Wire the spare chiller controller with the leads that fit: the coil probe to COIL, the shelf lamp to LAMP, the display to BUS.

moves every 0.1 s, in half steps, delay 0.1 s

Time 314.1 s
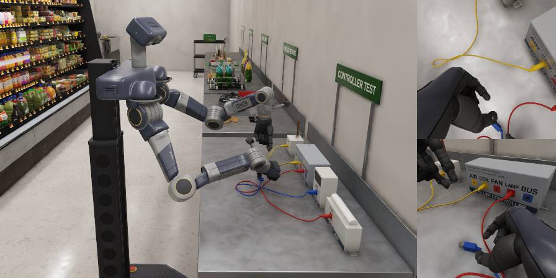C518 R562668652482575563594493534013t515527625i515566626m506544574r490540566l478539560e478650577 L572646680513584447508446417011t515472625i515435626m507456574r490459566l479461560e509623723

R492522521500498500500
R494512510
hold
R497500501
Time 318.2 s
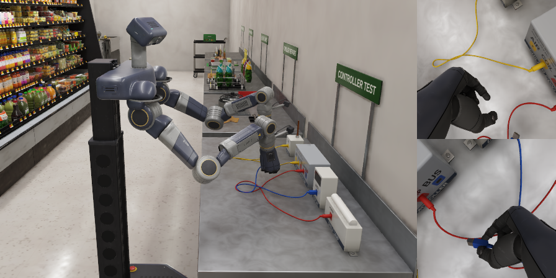C518 R569659650503562579522576439001t516536624i516559626m507545562r490543556l478542551e499638590 L572646680513584447508445417011t515472625i515435626m507456574r490459566l479461560e509624723

R502504489529544511500e472528496
R501502491529546507500e464536501
R500504493531546503500e457540504
R500504493531544500500t502508498i502491497
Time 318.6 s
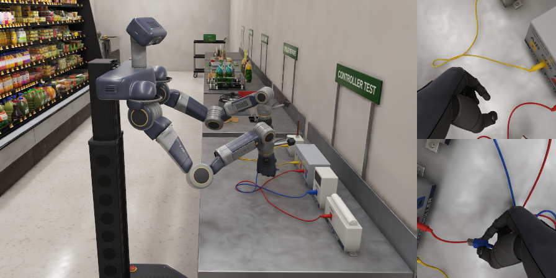C518 R571660648527544585495589455001t516536624i516559626m507545562r490543556l478542551e492645590 L571646680513584447508446417011t515472625i515435626m507456574r490459566l479461560e509624723

R504506493530544498500
R518508495530544493500
R533512497527540491500t500509497i501491497
R555518499519528493500
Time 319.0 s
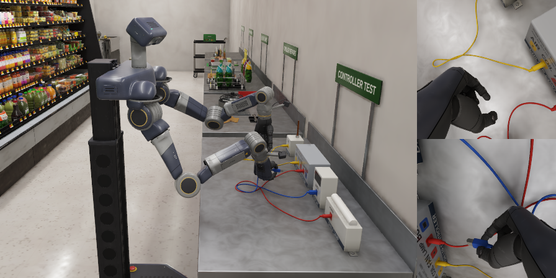C518 R574661646557523579486597481002t516535624i516559625m507545562r490543556l478542551e481654592 L571646680513584447508445417011t515472625i515435626m507456574r490459566l479461560e510624723

R572522498509514496500t500511496i501489496
R565518499503506499500t501513496i502487496
R545510500t501515495i502485495
R521502501t502517494i503483494
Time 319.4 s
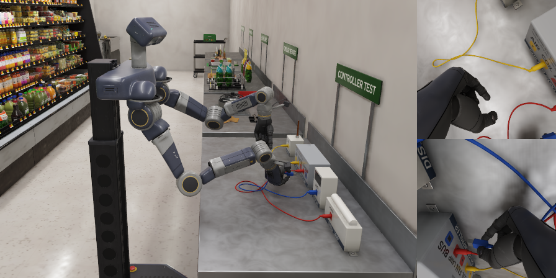C518 R588665646568515572486599493001t515536624i516559625m507545562r490543556l478542551e485652595 L572646680513584447508446417011t515472625i515435626m507456574r490459566l479461560e510624723

R503498499t501515495i502485494
Rt501509497i502491497
hold
R502498501
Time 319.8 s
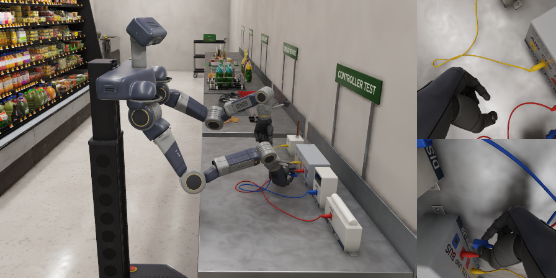C518 R591665646568515572487599492001t515536624i516558625m507545562r490543556l478542551e487651595 L571646680513584447508445417011t515472625i515435626m507456574r490459566l479461560e510624723

R513500501503498499500
R524502503506498499500
R518500502
hold
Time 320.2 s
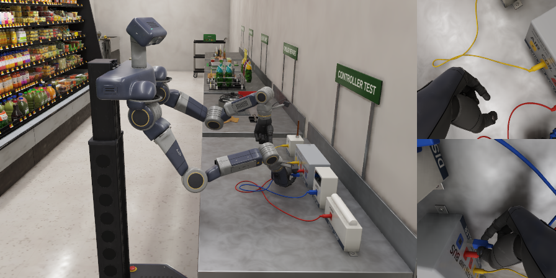C518 R594666646568513573487599494001t515535624i517559626m507545562r490543556l478542551e489649596 L571646680513584447508445417011t515472625i515435626m507456574r490459566l479461560e510624723

hold
R496498500
hold
R504500500503498502500
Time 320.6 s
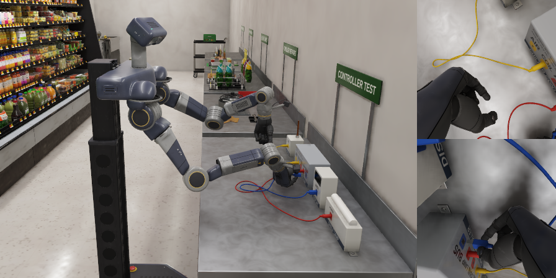C518 R595666646568513573487599495001t515535624i517559626m507545562r490543556l478542551e490649596 L571646680513584447508445417011t515472625i515435626m507456574r490459566l479461560e510624723

R512502500505496503500
R513500499e518482495
R510500499
R506498499
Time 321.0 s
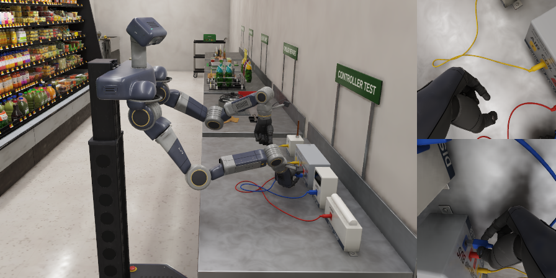C518 R597666646566512574486599497001t515535624i517559626m507545562r490543556l478542551e492647595 L572646680513584447508445417011t515472625i515435626m507456574r490459566l479461560e509623723

Rt502511497i501489496
Rt502513496i501487495
Rt503515495i502485494
Rt503517494i503483493
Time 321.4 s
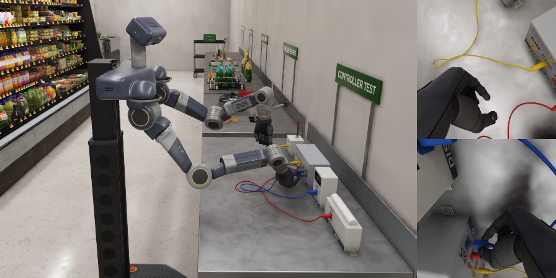C518 R598666646566512574485599496001t513536624i516559625m507545562r490543556l478542551e493646595 L571646680513584447508446417011t515472625i515435626m507456574r490459566l479461560e509623723

R499498502t504520493i504480492
R487498501t504521492i504479492
R478498500
R481498500t504517494i498483493
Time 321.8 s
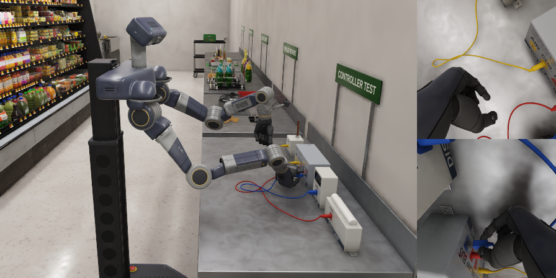C518 R597666646566512574486599497000t513537624i521557625m507545562r490543556l478542551e492647595 L572646680513584447508445417011t515472625i515435626m507456574r490459566l479461560e509623723

Rt505510497i493492496
Rt507507498i493494497
Rt506507498i497491496
Rt505509498
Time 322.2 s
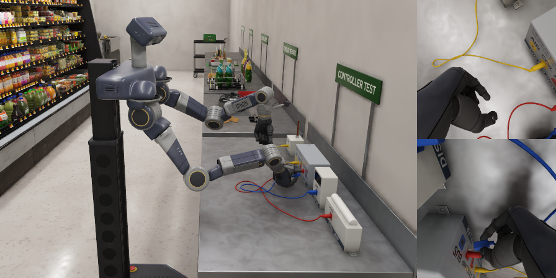C518 R595666646566512574486599496000t511537624i518559626m507545562r490543556l478542551e490648595 L571646680513584447508445417011t515472625i515435626m507456574r490459566l479461560e509623723

hold
hold
hold
hold
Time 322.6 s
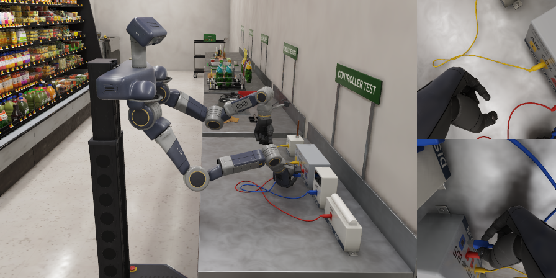C518 R595666646566512574486599496001t513535624i516558625m507545562r490543556l478542551e490648595 L572646680513584447508445417011t515472625i515435626m507456574r490459566l479461560e509623723

hold
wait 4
R498500499504500500500
R502500497508500503500
R503500495508500503500
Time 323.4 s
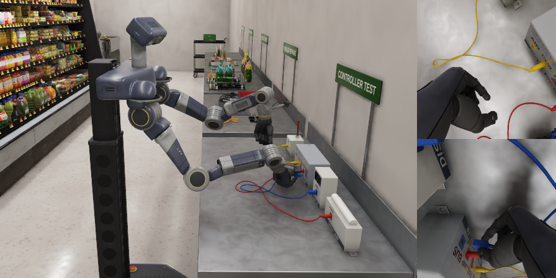C518 R595666646566511574485599498001t513535624i516558625m507545562r490543556l478542551e490648595 L571646680513584447508445417011t515472625i515435626m507456574r490459566l479461560e509623723

R504498498509500501500
R506498499509500501500
R507498500
R510498499502500501500
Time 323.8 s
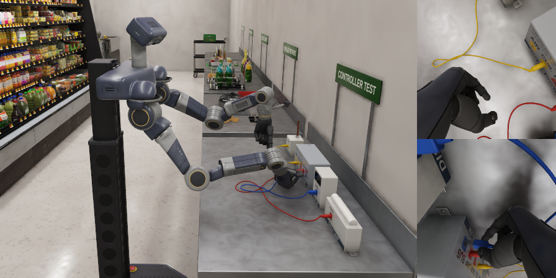C518 R597666645566507575484599504001t513535624i516558625m507545562r490543556l478542551e491647595 L571646680513584447508445417011t515472625i515435626m507456574r490459566l479461560e509623723

R510498499
hold
hold
R504498500t504514495i503486495m500500501
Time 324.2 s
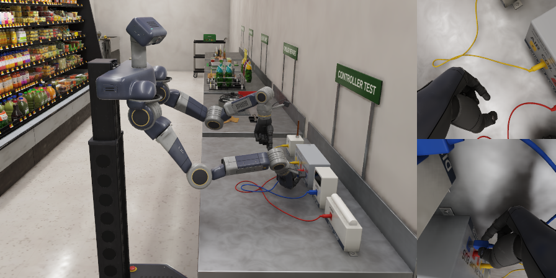C518 R599666645566507575483598505001t513535624i516558625m507545562r490543556l478542551e493646595 L571646680513584447508445417011t515472625i515435626m507456574r490459566l479461560e509623723

R508496503t504517494i503484494
R509494501499500502500t505521492i504479492
R512494500t506524490i504476489
R513492501t505527488i501472486m500500499
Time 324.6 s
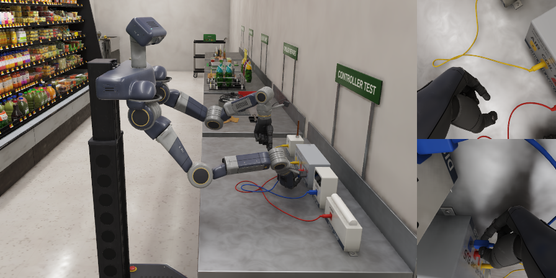C518 R599666645565508575482598505000t513537624i520559626m507545563r490543556l478542551e494645595 L571646680513584447508445417011t515472625i515435626m507456574r490459566l479461560e509623723

R514490500500502500500t506528487i497469484
R512490503t509531485i505465481
R514488504t511532483i506464479
R516488505501500498500t511532483i506463479
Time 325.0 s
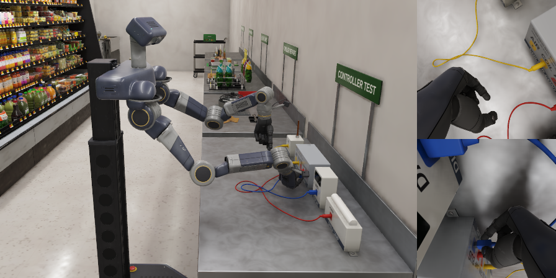C518 R601666645566510575480598505000t508540622i517559626m507545562r490543556l478542551e496643596 L571646680513584447508446417011t515472625i515435626m507456574r490459566l479461560e509623723

R517486506i507463479
R517486506501502498500
hold
hold
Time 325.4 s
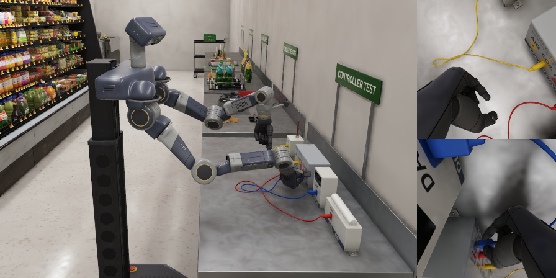C518 R602666644565511575479598505000t506542621i516561626m507545562r490543556l478542551e497642596 L571646680513584447508446417011t515472625i515435626m507456574r490459566l479461560e509623723

R515484510
R515482514
R516482515
hold
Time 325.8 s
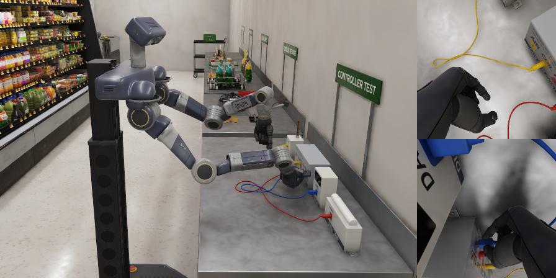C518 R602666645565511575478597505000t506543621i516561626m507545562r490543556l478542551e498641596 L571646680513584447508446416011t515472625i515435626m507456574r490459566l479461560e510623723

hold
R511488509500500496500
R506492506501500498500t513528486i508461479
R502496504t511519492i505470486m500500502r500499502l500500501
R499498502t510502500i502488496m500499507r500499504l501498503
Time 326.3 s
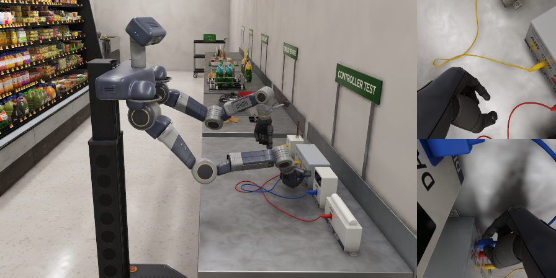C518 R602666645565512575477597505000t506542621i516561626m507545562r490543556l478542551e498641596 L571646680513584447508446417011t515472625i515435626m507456574r490459566l479461560e510623723

R499498502t509489503i500502499m500500507r500498508l501498507
R501498503498502499500t508488503i498504500m499499509
Rt507489502i498505500
R496496502500500500500t503494501m500499504r500500502l500500502
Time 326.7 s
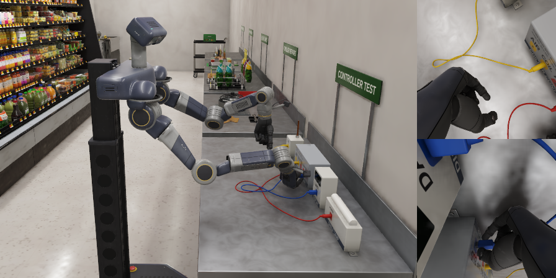C518 R602666645566511575478597504007t515532624i515563625m506544572r490540564l479539558e497642596 L572646681513584447508445417011t515472625i515435626m507456574r490459566l479461560e509623723

Rt500499500i500501500r500500502
Ri500499500m500500501
Ri500499500
hold
R493500500497498498500
